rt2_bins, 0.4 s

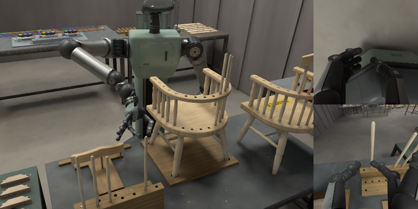R 735 -119 921, 89 25 -38, 28 -96 1, 23, tips 0 -21 145, 23 103 129, 0 19 147, -23 102 129. L -140 295 212, 0 -2 -100, 100 1 0, 20, tips 0 20 145, 23 -18 146, 0 -18 146, -23 -18 146. Base. Camera 1656 -192 1566, -87 12 -48, 12 99 3

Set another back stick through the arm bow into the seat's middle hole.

0 167 118 77 129 129 118 209 128 128 128 128 128 128 128 128 128 128 128 128 128 128 128 128 128 128 214 128 128 128 128 128 128 128 128 128 128 128 128 128 128 128
